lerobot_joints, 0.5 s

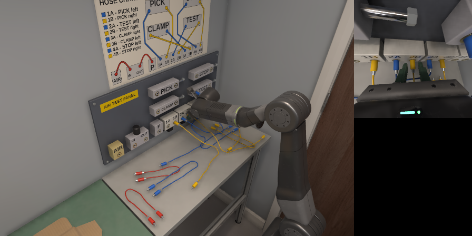R joints 1 29 76 -18 38 4, 696 -117 124, 60 -20 -77, 0 -97 26, 28. Torso joints 219. Base. Camera 33 640 804, 58 -58 -57, -70 -71 0
{"j1.pos": 1.1, "j2.pos": 28.7, "j3.pos": 76.4, "j4.pos": -18.2, "j5.pos": 38.3, "j6.pos": 4.3, "grip.pos": 26, "t1.pos": 218.9, "forward.pos": 0.0, "left.pos": 0.0, "turn_left.pos": 0.0}

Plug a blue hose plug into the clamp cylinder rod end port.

{"j1.pos": 1.7, "j2.pos": 19.4, "j3.pos": 80.1, "j4.pos": -3.1, "j5.pos": 41.2, "j6.pos": -15.8, "grip.pos": 26, "t1.pos": 218.9, "forward.pos": -0.1, "left.pos": 0.0, "turn_left.pos": 0.0}
